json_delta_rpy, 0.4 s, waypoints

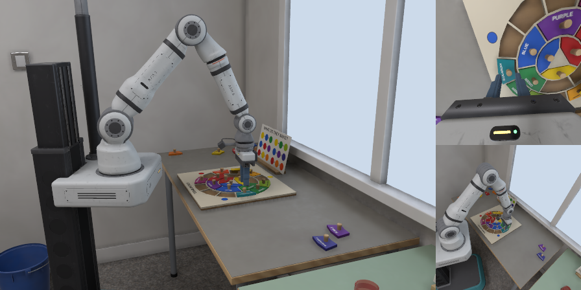R 495 111 69, -1 -1 -100, -26 97 0, 30. Base. Camera 482 -1238 575, -6 96 -26, 100 6 -2

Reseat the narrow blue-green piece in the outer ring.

{"arm": {"position": {"x": 0.1, "y": 0.3, "z": -34.7}, "rotation": {"roll": -7.9, "pitch": -3.7, "yaw": 0.3}}}
